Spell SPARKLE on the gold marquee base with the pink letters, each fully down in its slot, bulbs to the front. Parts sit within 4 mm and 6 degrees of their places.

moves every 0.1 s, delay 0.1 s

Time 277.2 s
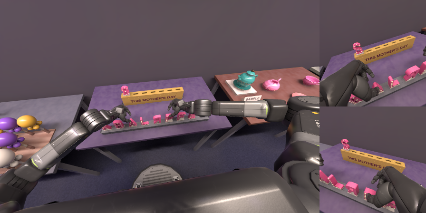C553 R519635339451587493485500599018t515524624i515571626m506543574r490540566l478539559e618570294 L459635330542591507515500401017t515476624i515431625m506457574r490460566l478461560e387604246 E492552

R500500500
hold
hold
R500502500
R500506499
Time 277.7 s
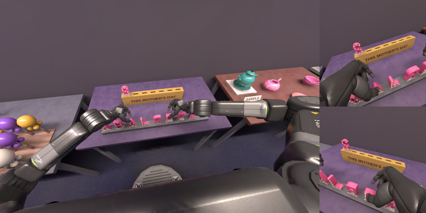C553 R519635339451587493485500599018t515524624i515571626m506543574r490540566l478539559e618571294 L459635330542591507515500401017t515476624i515431625m506457574r490460566l478461560e387604246 E492552

R500511499
R500513499t500503500i500496500
R500512500t500505500i500493500
R500509500
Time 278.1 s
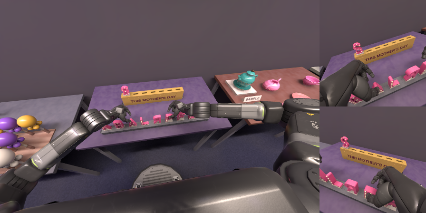C553 R519640339451587493485500599016t515525624i515569626m506543574r490540566l478539559e617573294 L459635330542591507515500401017t515476624i515431625m506457574r490460566l478461560e387604246 E492552

Rt500504500i500493499
R500501499t500504500i500493500
Rt500504500i501494500
Rt500504500i501495500
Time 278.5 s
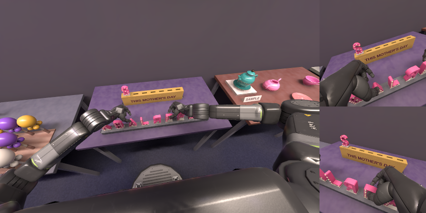C553 R519642339451587493485500599007t515530624i515561626m506544574r490540566l478539559e617574294 L459635330542591507515500401017t515476624i515431625m506457574r490460566l478461560e387604246 E492552

Rt501503499i501496498m500500499r500500499
R500498500t501508498i501492497m500500497r500500498l501500498
R500493500t501511496i501489495r500500497
R500485500i501490496m500500497r500500497l501500497
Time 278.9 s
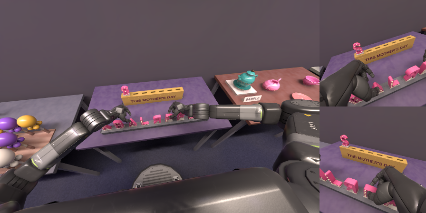C553 R519641339451587493485500599006t515531624i516559625m506544573r490540565l479539558e617574294 L459635330542591507515500401017t515476624i515431625m506457574r490460566l478461560e387604246 E492552

R499475503t501512497i502489497m500500497r500500497
R498468509t501512497m500500497r500500497l500500498
R493468524m500500497r500500497l500500498
R486472538
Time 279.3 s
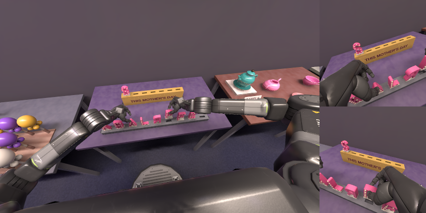C553 R518631342451587493485500599005t515531624i516559626m506544569r490540561l479539556e618570295 L459635330542591507515500401017t515476624i515431625m506457574r490460566l478461560e387604246 E492552

R470478539m500500497r500500497l500501498e471488531
R456482532e461493535
R446486522500500500500m500500497r500501497l500501498e456498534
R444487517e452501531
